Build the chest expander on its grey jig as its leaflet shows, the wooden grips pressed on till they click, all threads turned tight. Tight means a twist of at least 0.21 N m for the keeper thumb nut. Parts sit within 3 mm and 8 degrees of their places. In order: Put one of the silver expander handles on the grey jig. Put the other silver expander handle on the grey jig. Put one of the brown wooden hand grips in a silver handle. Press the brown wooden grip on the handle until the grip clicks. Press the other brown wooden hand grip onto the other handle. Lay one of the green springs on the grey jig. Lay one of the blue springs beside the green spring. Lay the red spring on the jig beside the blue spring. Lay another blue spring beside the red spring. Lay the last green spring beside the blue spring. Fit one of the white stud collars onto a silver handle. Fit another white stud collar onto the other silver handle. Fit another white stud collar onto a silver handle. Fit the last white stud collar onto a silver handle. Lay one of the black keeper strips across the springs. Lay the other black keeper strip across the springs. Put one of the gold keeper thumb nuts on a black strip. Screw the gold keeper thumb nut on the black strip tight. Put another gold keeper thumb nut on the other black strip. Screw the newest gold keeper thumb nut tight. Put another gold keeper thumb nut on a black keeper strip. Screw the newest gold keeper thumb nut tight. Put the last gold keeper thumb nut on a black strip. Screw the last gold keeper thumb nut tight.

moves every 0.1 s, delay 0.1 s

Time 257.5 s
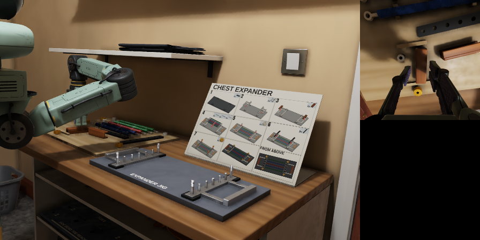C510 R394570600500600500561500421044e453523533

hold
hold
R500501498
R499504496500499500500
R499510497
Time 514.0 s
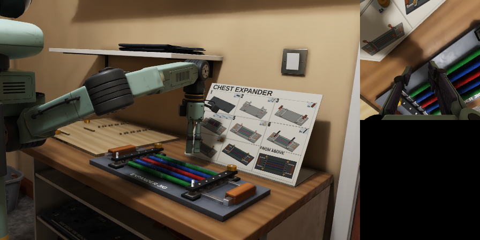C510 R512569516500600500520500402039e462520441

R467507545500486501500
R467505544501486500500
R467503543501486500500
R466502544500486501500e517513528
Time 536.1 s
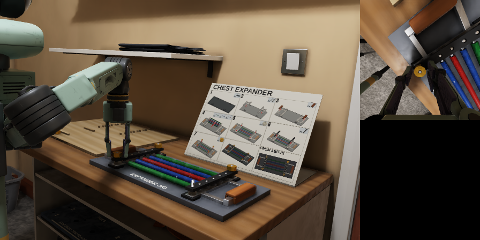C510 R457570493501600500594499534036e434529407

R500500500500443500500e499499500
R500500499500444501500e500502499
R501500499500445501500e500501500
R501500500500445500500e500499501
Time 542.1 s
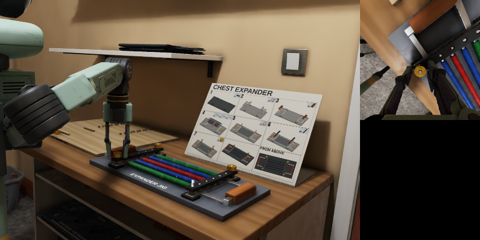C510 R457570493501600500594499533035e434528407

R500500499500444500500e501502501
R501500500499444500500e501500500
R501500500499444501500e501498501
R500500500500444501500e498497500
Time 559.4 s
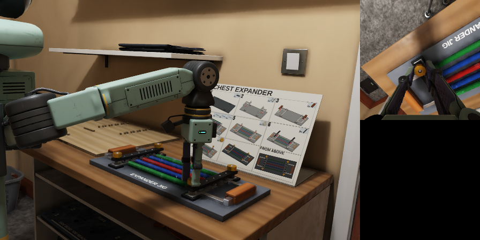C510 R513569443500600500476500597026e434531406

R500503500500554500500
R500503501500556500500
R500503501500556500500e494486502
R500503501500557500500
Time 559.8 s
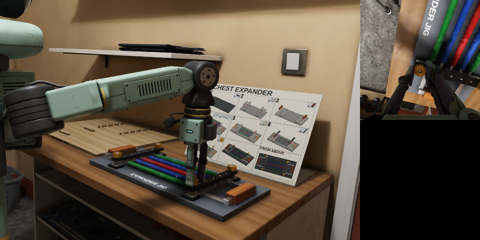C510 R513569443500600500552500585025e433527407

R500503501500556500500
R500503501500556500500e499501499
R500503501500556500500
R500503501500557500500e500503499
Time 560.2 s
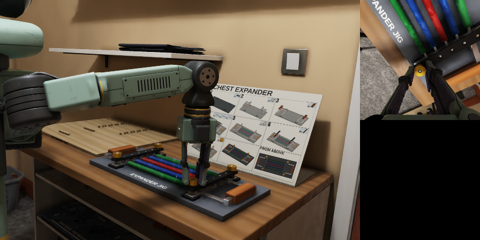C510 R513569443500600500598500519025e432523408

R500503501500557500500e500504499
R500503502500558500500
R500503502500556500500e500502499
R500503502500557500500
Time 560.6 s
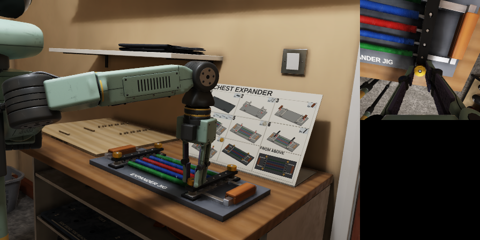C510 R513569443500600500579500439025e431523408

R500503502500555500500e499499500
R500503502500556499500e500505498
R500503502500557500500
R501503502501556500500e501502500
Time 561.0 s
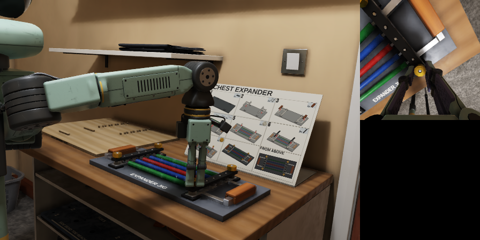C510 R513569443500600499508499400026e432523408

R501503502500557500500e501504499
R501503501500557500500
R501503501501556500500e500500500
R501503501501557500500e501504499
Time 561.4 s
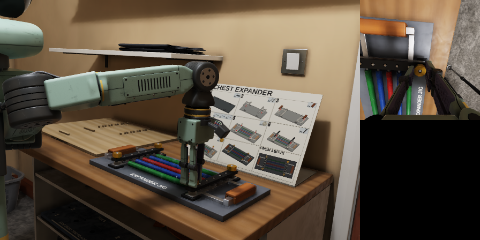C510 R513569443500600499431499427025e432522408

R501503501500556499500
R501503501500556499500e500503499
R501503501500557499500
R501503501501556500500e499501499
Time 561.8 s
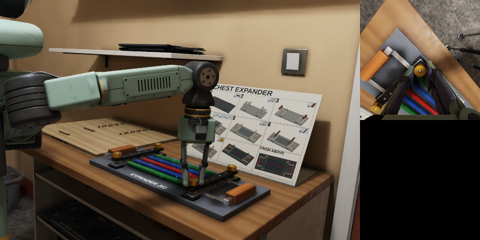C510 R513569443500600499400500502025e432523408

R501503501501557499500e499499499
R501503501500552499500e499501499
R501503501500533500500
R501503501500513500500
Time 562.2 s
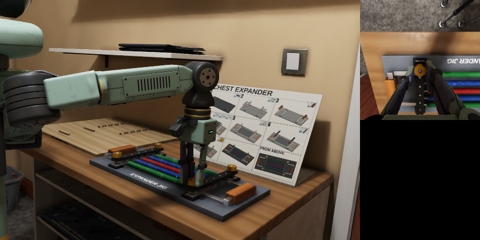C510 R513569443500600500430500571025e431522408

hold
hold
R501503501500477500510
R501503501500454500500
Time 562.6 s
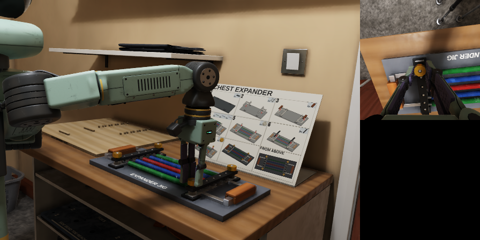C510 R513569443500600500431500572025e431522408

R501503501500445500500
R500500500500446500500
R500499500500445500500
R500500500500445500500
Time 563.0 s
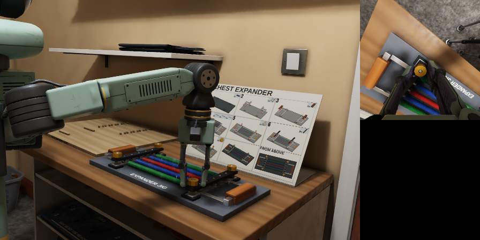C510 R514570443500600500400500500036e433527407

R500500500500444500500e501501500
R500500501500444500500
R499499501500445500500
R499500500500446500500e499498500
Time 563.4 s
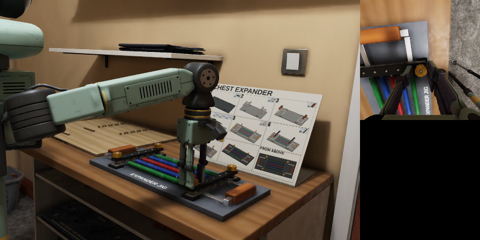C510 R514570443500600500433500426036e434529407

R500500500500444500500
R500500500500446500500e500503499
R500500500500446500500e499498500
R499499500500444500500e499495501
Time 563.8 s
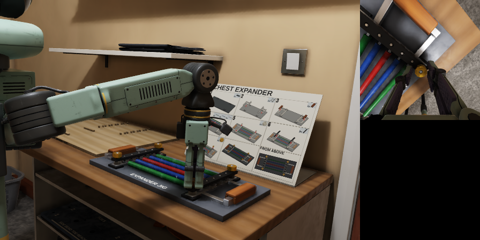C510 R514570443500600500509500400036e434530406

R499499500500444500500
R500500500500445500500e500500500
R500501500500445500500e499495501
R500500499499445500500
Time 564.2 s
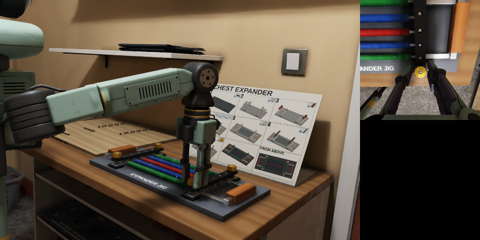C510 R513569443500600500580500440036e433529406

R500500499500445500500e502505499
R500500500500445500500e499498500
R499499500500445500500
R499499500500446500500e501502500
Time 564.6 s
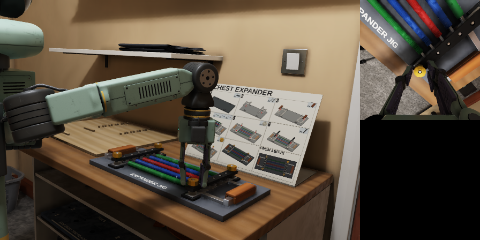C510 R513569443500600500598500519036e433529406

R501501500500445500500e499496501
R500500499499444500500
R500499500500445500500
R501500500500445501500e500498501
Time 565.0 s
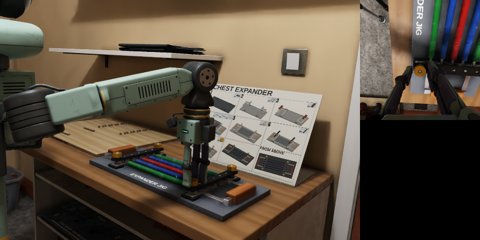C510 R513569443500600500553500585036e433529406

R501500499500445500500e499495501
R500500500500452500480
R500501500500490500500
R500500500500532500500
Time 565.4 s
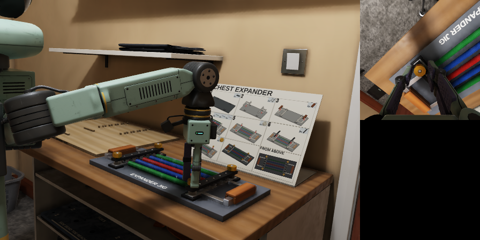C510 R513569443500600500485500599036e434530406

R499499500500553500500
R500500500500556500500e495484503
R500501500500555500500
R500500500500556500500
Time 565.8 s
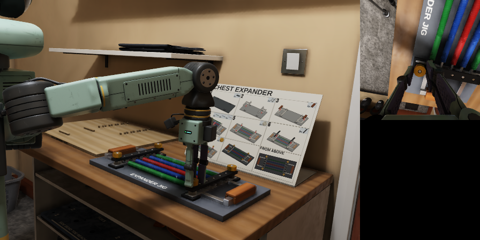C510 R513569443500600500557500582027e432526407

R500500501500556500500e500501500
R500500500500556500500
R500500500500556500500e500503499
R500500500500557500500e500502499
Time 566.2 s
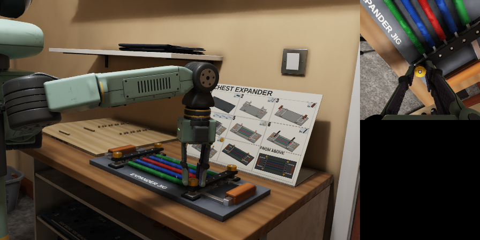C510 R513569443500600500599500512025e431523408

R500500501500556500500
R500500501500555500500e500501500
R500500501500556500500e500501500
R499500501500556500500e499498500
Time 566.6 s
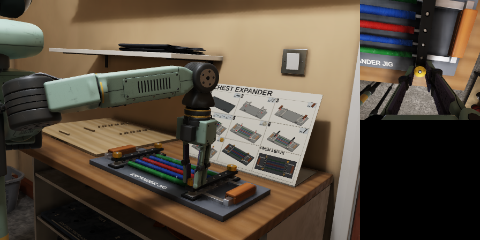C510 R514569443500600500568500427025e432523408

R499500501500556500500e501503499
R500500501500555500500
R500500501500555500500e501500501
R500500501500555500500e502503500
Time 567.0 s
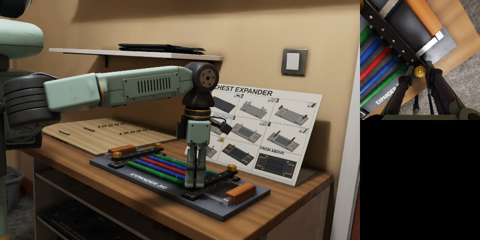C510 R514569443500600500491500400025e431523408

R500500501500556500500
R500500501500557500500e502501500
R501500501500556500500e502502500
R501500501500556500500
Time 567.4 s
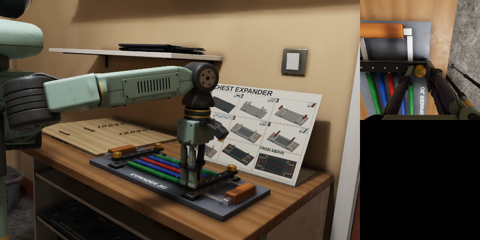C510 R513570443500600500427500432025e431523408

R501500501500556500500e502500501
R501500501500556500500e502502500
R501500501500555500500e501499501
R501500501500556500500e502502500
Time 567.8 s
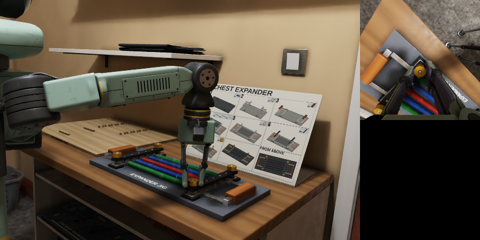C510 R513570443500600500400500509025e431523408

R501500501500555500500
R502500501500552500500e501498501
R502500501500533500500
R502500501500512500500
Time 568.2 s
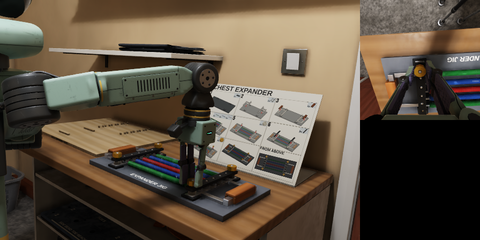C510 R513570443500600500434500576025e431522408

hold
hold
R502500501500478500510
R502500501500456500500e505514497
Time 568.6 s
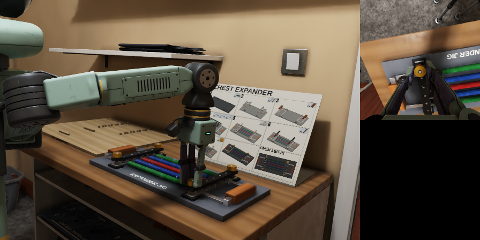C510 R513570443499600500435500576025e431522408

R502500501501448500500
R501500500500447500500
R500500500500448500500
R500500500500448500500
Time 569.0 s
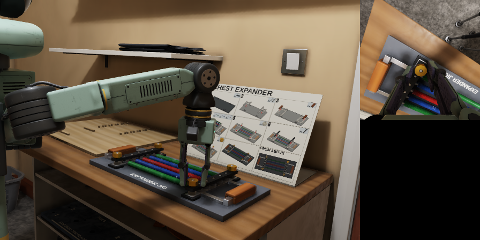C510 R514569443500600500400500509035e433528407

R500500500500448500500e499498500
R500500500500448500500
R499500500500449500500
R500501501500448500500e500501500
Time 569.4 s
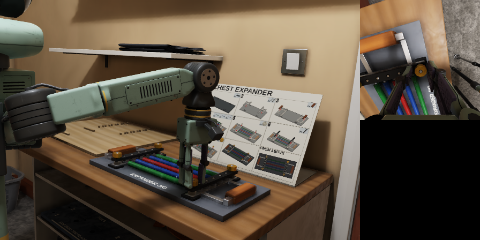C510 R514570443500600500423500436035e434529407

R500500501500448500500e498494501
R499499500500449500500
R499500500500449500500e501504499
R500500500500448500500e499497501
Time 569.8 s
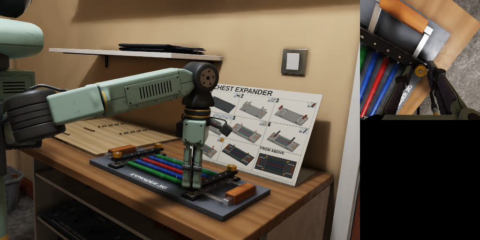C510 R514570443500600500489500401035e434529407

R500500500500447500500
R499499500500448500500
R500500500500447500500e499497500
R500500499500449500500
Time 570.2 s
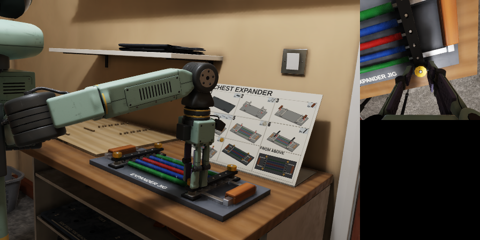C510 R513569443500600500563500422035e434531406

R499500499500448500500e500502499
R500501500500448500500e499499500
R500500500500447500500e500494502
R500500500500449500500
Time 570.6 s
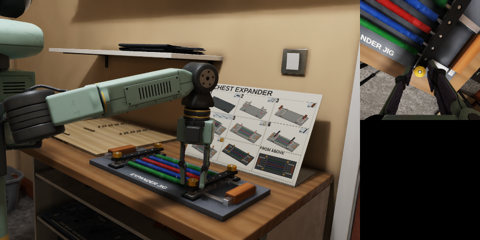C510 R513570443500600500600500499035e433529407

R500500499500448500500e501504499
R500500500500448500500e499496501
R500500500500448500500
R500500499500448500500
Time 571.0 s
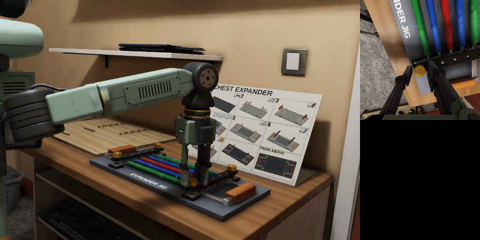C510 R513569443500600500578500562035e433529406

R501500499500448500500e500496501
R501500500499448500500
R500499500499449500500
R500501500500455500480e502507499
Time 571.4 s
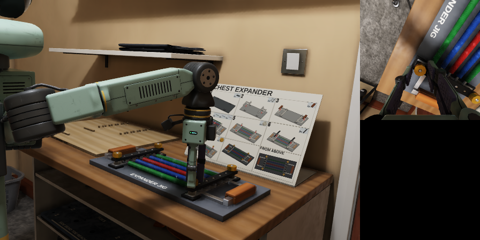C510 R514569443500600500512500599035e433529407

R500500500500492500500
R500500500500534500500
R500500500500552500500
R499500500500556500500
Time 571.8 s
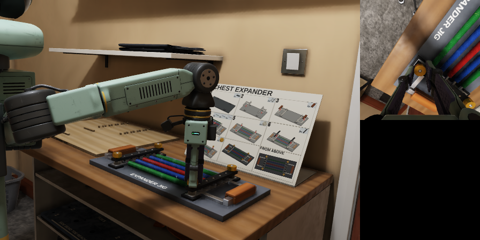C510 R514570443500600500518500598026e433529407

R499500500500556500500
R499500501500556500500e495485503
R499500501500557500500e497492501
R500500501500556500500e499499500
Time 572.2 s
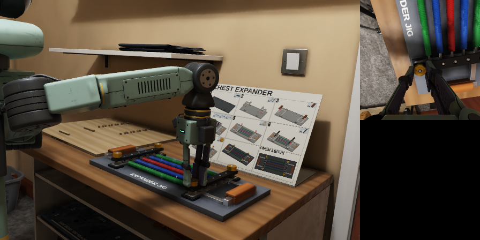C510 R513570443500600500585500552025e432524408

R500500501500556500500
R500500502500557499500e500502499
R500500502500556499500
R501500502500555500500
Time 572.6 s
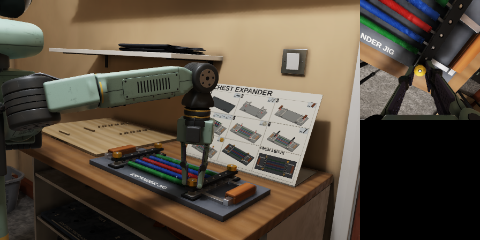C510 R513570443500600500596500471025e431523408

R501500502500555499500e501502500
R501500502500556499500
R501500502500556499500e502505499
R502500502500555499500e502505499
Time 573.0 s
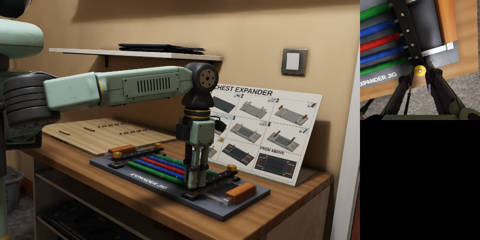C510 R513570443500600500542500409025e431523408

R502500501500555499500
R502500501500555499500e500498501
R502500501500557499500e502502500
R502500501500557499500
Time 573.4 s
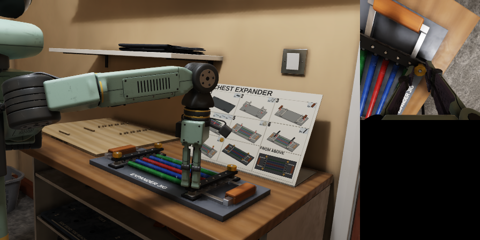C510 R513570443499600500462500408025e431523408

R502500501500556499500e502502500
R502500500499555499500
R502500500500555500500e501498501
R502500500500556500500e502504499
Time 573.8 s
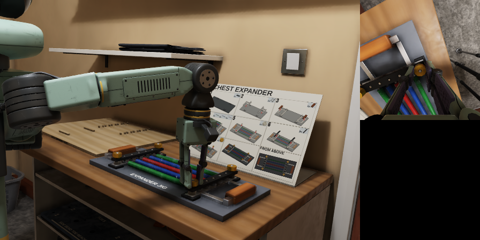C510 R513570443500600500406500466025e431523408

R502500499500556500500
R501500499500555500500e500498501
R501500499499555500500e500500500
R501500499499552500500e500500500
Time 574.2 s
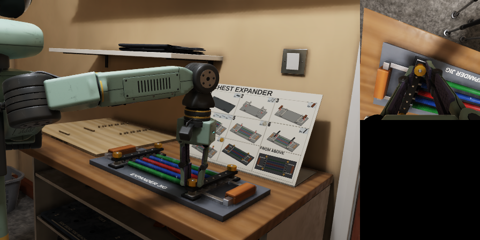C510 R513570443500600500412500547025e431522408

R501500499500534500500
hold
hold
hold
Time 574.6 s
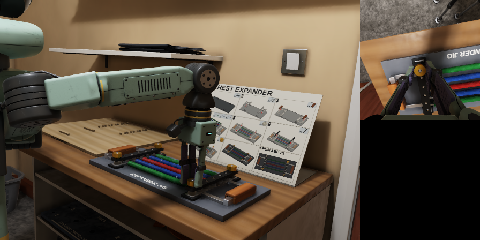C510 R514570443499600500438500578025e432522408

R500500500500477500510
R501500500500453500500
R500500500500444500500
R500500500500443500500
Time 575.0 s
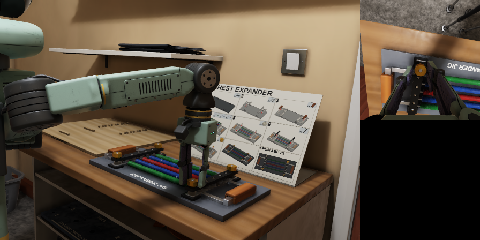C510 R514570443499600500410500543035e432524408

R500500500500445500500
R500501500500445500500
R500500500500445500500e501502500
R500500501500445500500
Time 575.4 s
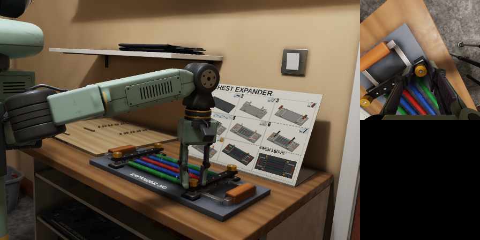C510 R514570443500600500407500462035e434529407

R500500501500444500500
R500501500500443500500e499499500
R500500500500444500500e497493501
R499499500500444500500
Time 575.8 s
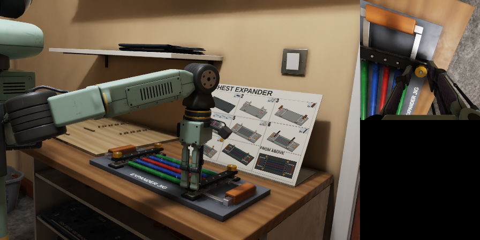C510 R514570443500600500466500406036e434530407

R499500500500444500500e499500499
R499501500500443500500e499497500
R499500500500444500500
R500500500500445500500e501505499
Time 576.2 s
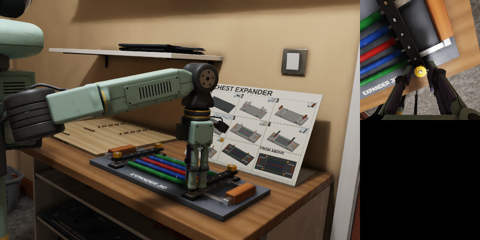C510 R513570443500600500548500412035e433529407

R500500500500445500500e499495501
R500499499500451500480
R500499499500490500500
R500501500500533500500
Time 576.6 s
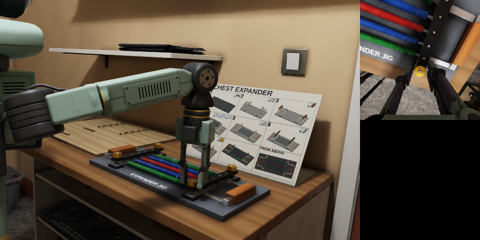C510 R513570443500600500593500463033e433529406

R500500501500552500500
R501500500500557500500
R501500500500556500500
R501500500500556500500e499493502
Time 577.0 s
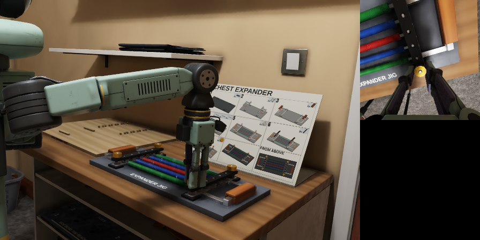C510 R513570443500600500543500410026e432525407

R501500500500556500500e500500500
R501500501500554500500
R501500501500556500500e501501500
R501500500500556500500e501502500
